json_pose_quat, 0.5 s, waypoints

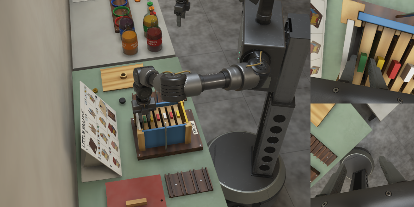R 449 -282 1089, 0 0 -100, -18 -98 0, 70. L 551 304 916, 0 0 -100, -94 -34 0, 26. Base. Camera 247 1534 2382, 14 -67 -73, -99 -17 -3
{"right": {"position": [0.449, -0.282, 1.089], "rotation": [0.001, 0.996, -0.089, 0.001], "gripper": 0.070}, "left": {"position": [0.551, 0.304, 0.916], "rotation": [0.001, -0.818, 0.576, 0.000], "gripper": 0.026}, "base": [0.000, 0.000, 0.000]}

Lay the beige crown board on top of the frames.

{"right": {"position": [0.449, -0.283, 1.089]}, "left": {"position": [0.560, 0.310, 0.980], "rotation": [0.001, -0.768, 0.640, 0.000], "gripper": 0.052}}
